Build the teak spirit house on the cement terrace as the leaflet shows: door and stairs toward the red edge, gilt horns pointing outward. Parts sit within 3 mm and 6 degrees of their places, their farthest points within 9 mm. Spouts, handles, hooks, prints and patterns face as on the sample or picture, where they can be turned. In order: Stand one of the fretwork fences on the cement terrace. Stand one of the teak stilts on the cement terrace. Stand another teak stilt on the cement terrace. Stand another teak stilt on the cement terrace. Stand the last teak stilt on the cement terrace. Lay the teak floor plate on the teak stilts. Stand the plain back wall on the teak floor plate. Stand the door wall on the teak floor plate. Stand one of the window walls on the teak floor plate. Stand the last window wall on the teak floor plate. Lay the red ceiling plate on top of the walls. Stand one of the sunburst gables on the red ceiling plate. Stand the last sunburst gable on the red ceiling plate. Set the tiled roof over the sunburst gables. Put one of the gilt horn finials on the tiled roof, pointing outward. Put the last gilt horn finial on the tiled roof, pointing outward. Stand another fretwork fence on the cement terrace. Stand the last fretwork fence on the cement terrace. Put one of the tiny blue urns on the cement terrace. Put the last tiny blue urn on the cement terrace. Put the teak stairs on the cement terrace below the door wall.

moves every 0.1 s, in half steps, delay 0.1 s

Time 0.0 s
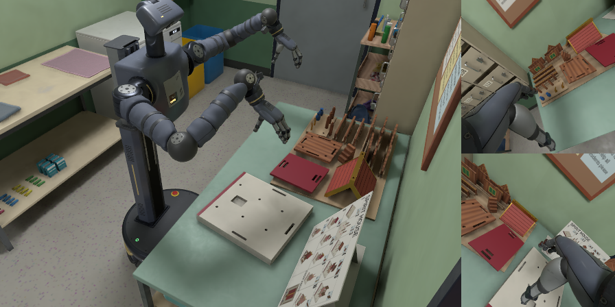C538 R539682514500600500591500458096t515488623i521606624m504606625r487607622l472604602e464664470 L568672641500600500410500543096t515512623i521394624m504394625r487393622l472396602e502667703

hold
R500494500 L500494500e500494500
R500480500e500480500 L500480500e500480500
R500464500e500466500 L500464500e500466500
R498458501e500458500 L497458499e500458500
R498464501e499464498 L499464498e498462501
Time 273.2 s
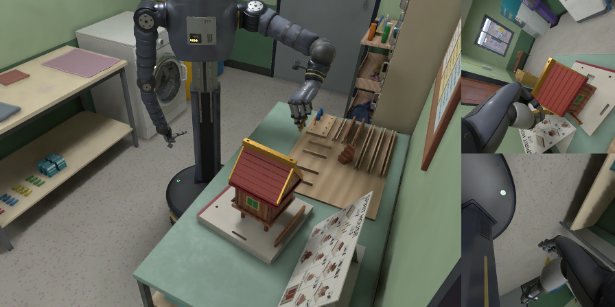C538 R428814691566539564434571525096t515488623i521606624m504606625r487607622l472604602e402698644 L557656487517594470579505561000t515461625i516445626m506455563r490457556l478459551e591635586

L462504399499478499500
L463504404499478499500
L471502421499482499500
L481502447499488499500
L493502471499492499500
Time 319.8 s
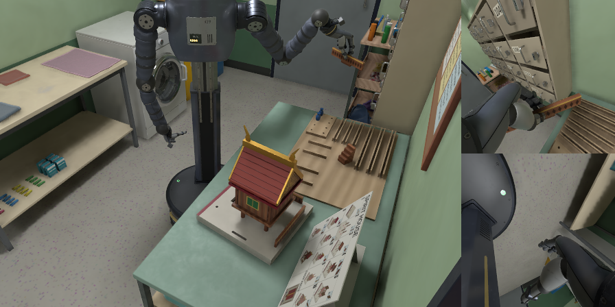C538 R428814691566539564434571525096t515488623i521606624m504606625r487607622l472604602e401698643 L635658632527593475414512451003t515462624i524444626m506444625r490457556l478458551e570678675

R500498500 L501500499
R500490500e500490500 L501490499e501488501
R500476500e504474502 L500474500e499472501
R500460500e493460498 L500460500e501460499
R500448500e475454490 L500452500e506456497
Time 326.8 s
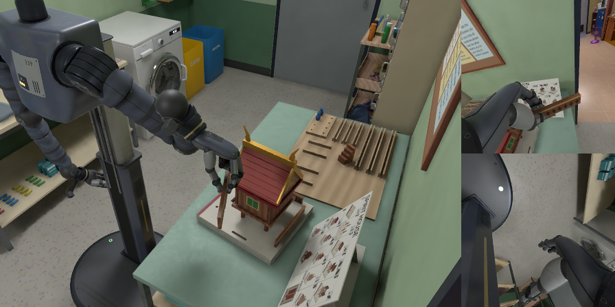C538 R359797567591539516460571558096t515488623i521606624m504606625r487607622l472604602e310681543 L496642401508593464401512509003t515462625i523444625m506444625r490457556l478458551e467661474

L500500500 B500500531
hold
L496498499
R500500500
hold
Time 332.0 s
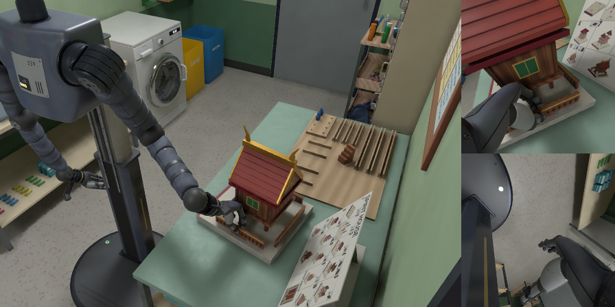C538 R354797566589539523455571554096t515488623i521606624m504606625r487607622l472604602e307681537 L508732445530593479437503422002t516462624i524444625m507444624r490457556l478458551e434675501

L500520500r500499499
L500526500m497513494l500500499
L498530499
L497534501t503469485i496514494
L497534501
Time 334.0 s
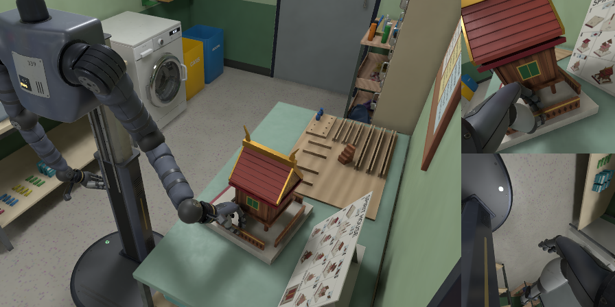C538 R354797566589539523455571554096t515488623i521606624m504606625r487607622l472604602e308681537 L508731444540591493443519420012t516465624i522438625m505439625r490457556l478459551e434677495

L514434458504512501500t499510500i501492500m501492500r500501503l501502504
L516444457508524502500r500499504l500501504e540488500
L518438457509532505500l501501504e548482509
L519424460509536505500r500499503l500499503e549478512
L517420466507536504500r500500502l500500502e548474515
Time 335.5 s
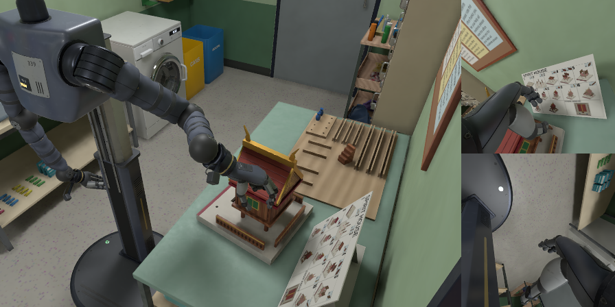C538 R354797566589539523455571554096t515488623i521606624m504606625r487607622l472604602e307682537 L520671416521597487402521499040t515480624i523425626m506426625r490460566l478461560e468656499

L517418468507536504500
L515420467507534504500e534476467
L512428470508532502500e527484461
L509448478506524502500
L506470487504516501500
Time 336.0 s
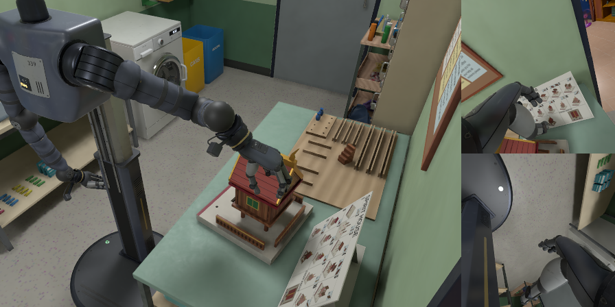C538 R354797566589539523455571554096t515488623i521606624m504606625r487607622l472604602e307681537 L523651408513598488406516531040t515480624i523425626m506426625r490460566l478461560e480647492

L504486495
hold
hold
hold
hold
B495500500
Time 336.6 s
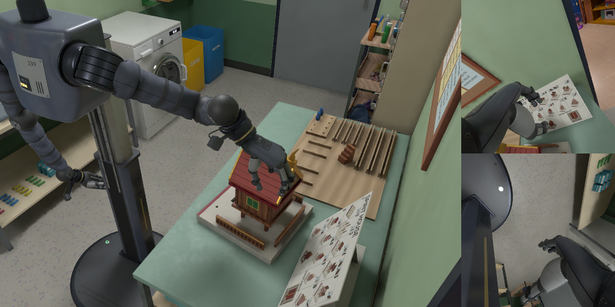C538 R354797566589539523455571554096t515488623i521606624m504606625r487607622l472604602e307682537 L524648407512599489408515536040t515480624i523425626m506426625r490460566l478461560e482644490

B487500500
B478500500
B470500500
B462500500
B454500500
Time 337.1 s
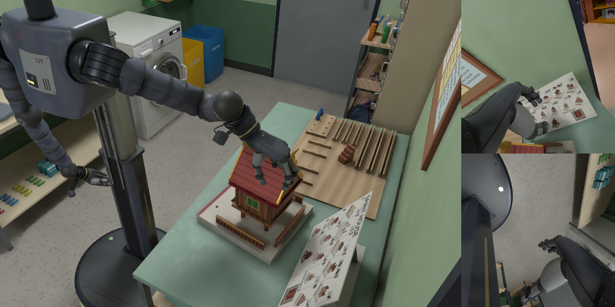C538 R358797573589539524455571554096t515488623i521606624m504606625r487607622l472604602e311682545 L528648414512599489408515536040t515480624i523425626m506426625r490460566l478461560e486644498

B448500500
B443500501
B438500501
B434500501
B432500500
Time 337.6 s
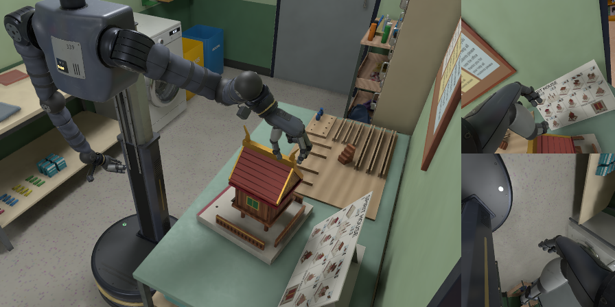C538 R372797599589539524455571554096t515488623i521606624m504606625r487607622l472604602e325682570 L542648440512599489408515536040t515480624i523425626m506426625r490460566l478461560e500644524

B431500500
B431500500
B433500501
B435500501
B439500501
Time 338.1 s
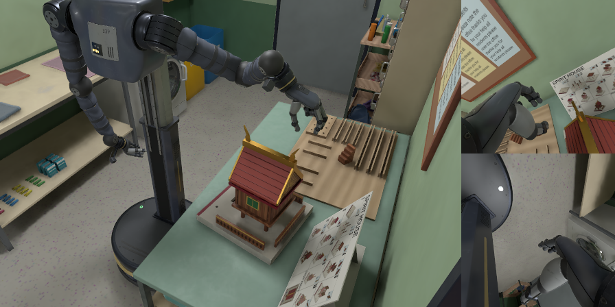C538 R388797630589539524455571554096t515488623i521606624m504606625r487607622l472604602e343682604 L558648471512599489408515536040t515480624i523425626m506426625r490460566l478461560e517644557

B444500500
B450500500
B456500500
B463500500
B472500500
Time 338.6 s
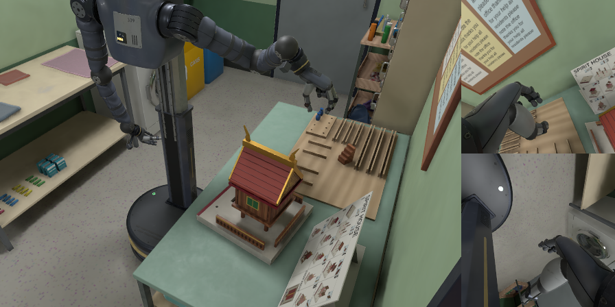C538 R403797659589539524455571554096t515488623i521606624m504606625r487607622l472604602e356682630 L574648501512599489408515535040t515480624i523425626m506426625r490460566l478461560e531644584

B481500500
B489500500
B496500502
B500500510
B501500521
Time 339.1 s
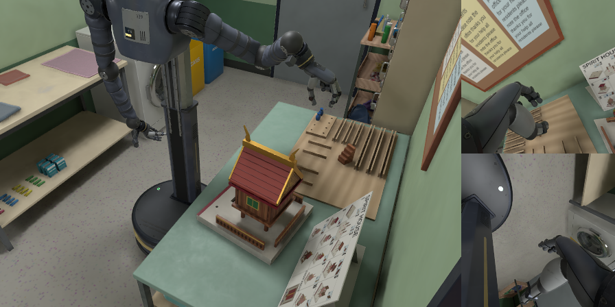C538 R408797668589539524455571554096t515488623i521606624m504606625r487607622l472604602e361682638 L578648510512599489408515535040t515480624i523425626m506426625r490460566l478461560e536644592

L501500503 B500500533
B500500544
L504500506 B500500554
R500500500 B500500561
R498500499 L499498502 B500500567
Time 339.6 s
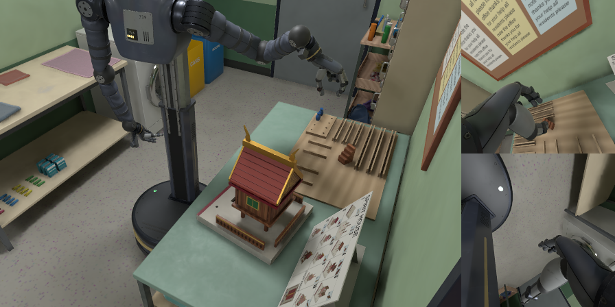C538 R401797665586539534449571548096t515488623i521606624m504606625r487607622l472604602e358682629 L589648527513599491404515525040t515480624i523425626m506426625r490460566l478461560e537644607

B500500572
L499500502 B500500576
B500500577
B500500577
B500500575
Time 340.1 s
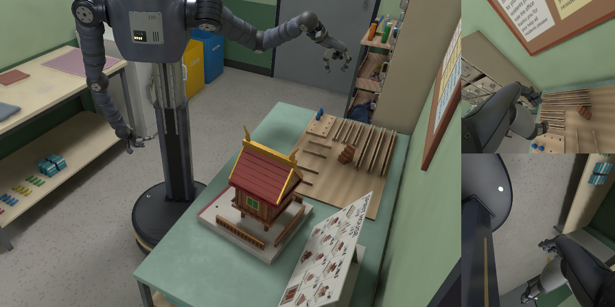C538 R388797656574539556438571533096t515488623i521606624m504606625r487607622l472604602e356682609 L606648574515599495401515498040t515480624i523425626m506426625r490460566l478461560e534645638

B500500571
B500500565
B500500558
B500500549
L501500497 B500500539
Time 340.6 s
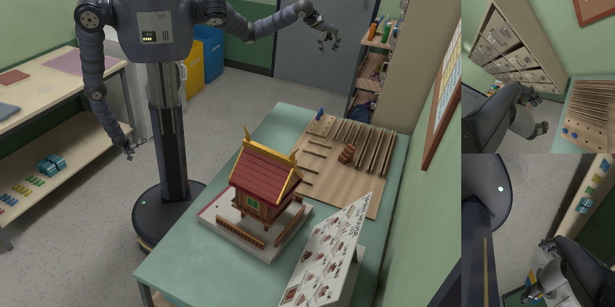C538 R378797644556539573431571515096t515488623i521606624m504606625r487607622l472604602e359682591 L610648623516599499405515472040t515480624i523425626m506426625r490460566l478461560e524645665

B500500529
B500500518
L500498496
R501500502
hold
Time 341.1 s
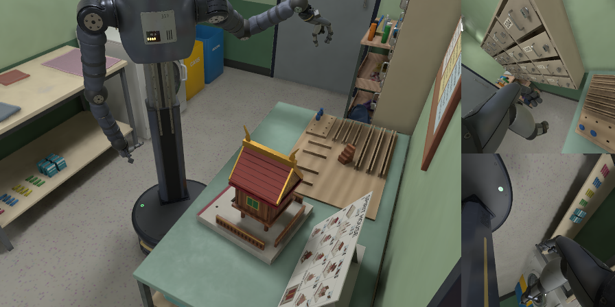C538 R375797638547539579430571507096t515488623i521606624m504606625r487607622l472604602e362682585 L607648645516599501409515461040t515480624i523425626m506426625r490460566l478461560e519645674

R500500500
L500500500
hold
hold
L502514499500502500500
R500500500 L505534497501506502500
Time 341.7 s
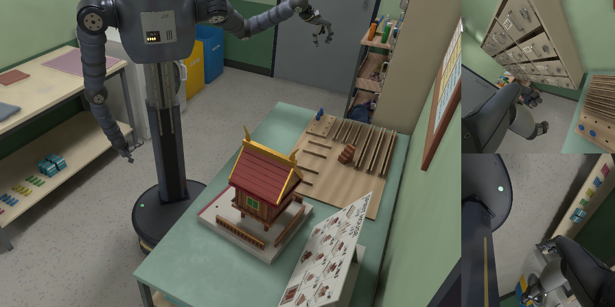C538 R375797638547539579430571507096t515488623i521606624m504606625r487607622l472604602e362682585 L608648644516599501409515461040t515480624i523425626m506426625r490460566l478461560e519644674

L512562496501510502500
L516586496502514504500
L518600495502516504500e473522496
L518606495500516504500e477520494
L517608493500518504500e482520491
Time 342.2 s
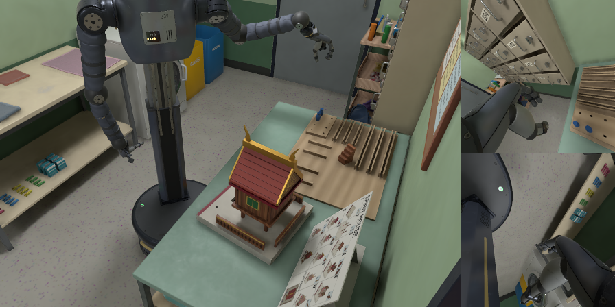C538 R375797638547539579430571507096t515488623i521606624m504606625r487607622l472604602e362682585 L611666643514599500405513471040t515480624i523425626m506426625r490460566l478461560e514649673

L519608493502518504500e489520488
L519606493501518502500e497518486
L519606493501516502500
L518608495502516504500
L519606493502518504500
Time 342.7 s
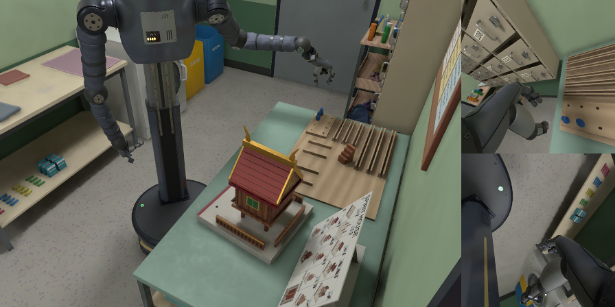C538 R375797638547539579430571507096t515488623i521606624m504606625r487607622l472604602e362682585 L616699640509600500401509488040t515480624i523425626m506426625r490460566l478461560e512654669

L519602493502516504500
L515594494502514504500
L511570494501512502500
L507542496
L504518498500502500500
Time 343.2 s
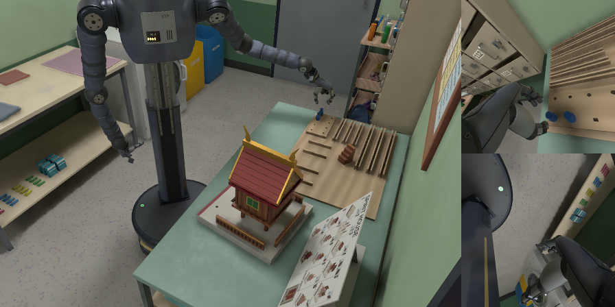C538 R375797638547539579430571507096t515488623i521606624m504606625r487607622l472604602e362682585 L620723639506600500400506502040t515480624i523425626m506426625r490460566l478461560e518658663

L500504500
hold
hold
L498512501
L497526499497500499500
L499540498
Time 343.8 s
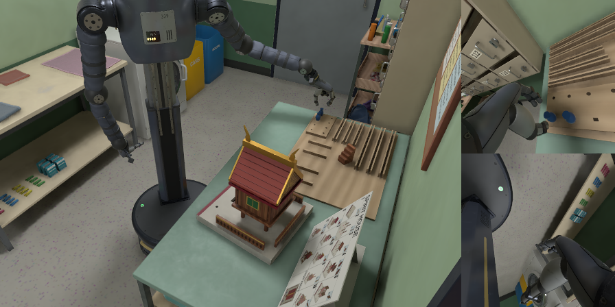C538 R375797638547539579430571507096t515488623i521606624m504606625r487607622l472604602e362682585 L621725639506600500400506502040t515480624i523425626m506426625r490460566l478461560e519658661

L499548498
L500542500
L500530500
L500516500
hold
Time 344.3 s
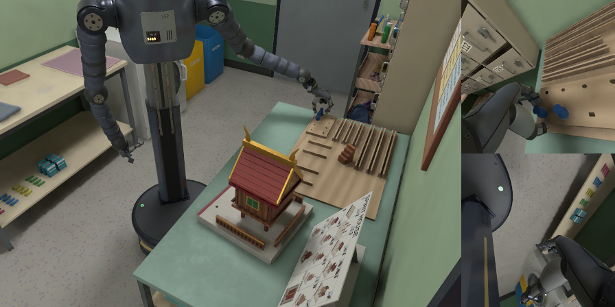C538 R375797638547539579430571507096t515488623i521606624m504606625r487607622l472604602e362682585 L620736638506600499400506502040t515480624i523425626m506426625r490460566l478461560e520661657

hold
hold
Lt500495500i501506500m500505500
hold
Li500506500m500505500
Lt500496500i500506500m500505500
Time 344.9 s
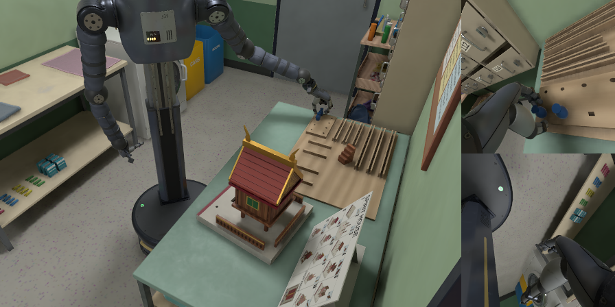C538 R375797638547539579430571507096t515488623i521606624m504606625r487607622l472604602e362682585 L620737638506600499400507502032t515477624i524430626m506429625r490460566l478461560e520661657

Li500506500m500505500
Lt500496500i500506500m500505500
Lt500496500i500507500m500505500
Lt500496500i500507500m500505500
Lt500501500i500502499m500505500
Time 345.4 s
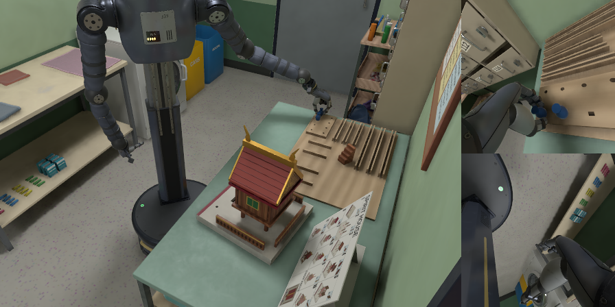C538 R375797638547539579430571507096t515488623i521606624m504606625r487607622l472604602e362682585 L620737638506600499400507502020t515472624i524438626m506437625r490460566l478461560e520661657

Lt500497499i499504498m500502499
Lt501489498i498506498m500504498r500500499l500499498
Lt502483495i498508498m499505497r500500497l501500497
Lt501486497i499507498m499504498l501499497
Lt501488497m500505498r500500497l501499497
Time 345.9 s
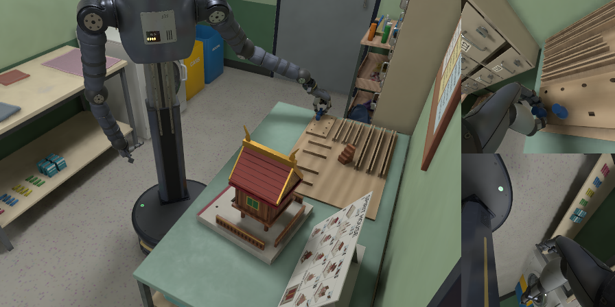C538 R375797638547539579430571507096t515488623i521606624m504606625r487607622l472604602e362682585 L620737638507600499400507502017t515471624i524440626m506439625r490460564l479461558e520661657

Li499508497r500500497
Ll500500498
Lt501487497r500500497l500500498
Ll500500498
L500492500t502487496i498508498r499499497l500499498
